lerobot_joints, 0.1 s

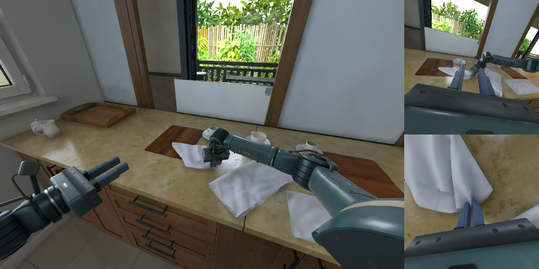R joints 58 43 -63 76 -127 73 44, 601 -324 23, 34 -8 -94, -24 -97 0, 7. L joints 57 54 -71 120 7 -2 -117, 477 30 257, 49 -87 1, -87 -49 1, 30. Torso joints 480. Head -25 31. Camera 111 -38 531, 78 -36 -52, -42 -91 0
{"right_j1.pos": 57.9, "right_j2.pos": 43.4, "right_j3.pos": -63.1, "right_j4.pos": 76.1, "right_j5.pos": -127.0, "right_j6.pos": 72.8, "right_j7.pos": 43.8, "right_grip.pos": 6, "left_j1.pos": 57.1, "left_j2.pos": 54.1, "left_j3.pos": -71.4, "left_j4.pos": 119.9, "left_j5.pos": 6.8, "left_j6.pos": -2.1, "left_j7.pos": -117.1, "left_grip.pos": 27, "t1.pos": 479.8, "pan.pos": -25.0, "tilt.pos": 31.0}

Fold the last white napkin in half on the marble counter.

{"right_j1.pos": 57.9, "right_j2.pos": 43.4, "right_j3.pos": -63.1, "right_j4.pos": 76.1, "right_j5.pos": -127.0, "right_j6.pos": 72.8, "right_j7.pos": 43.8, "right_grip.pos": 2, "left_j1.pos": 57.1, "left_j2.pos": 54.1, "left_j3.pos": -71.4, "left_j4.pos": 119.9, "left_j5.pos": 6.8, "left_j6.pos": -2.1, "left_j7.pos": -117.1, "left_grip.pos": 27, "t1.pos": 479.8, "pan.pos": -25.0, "tilt.pos": 31.0}
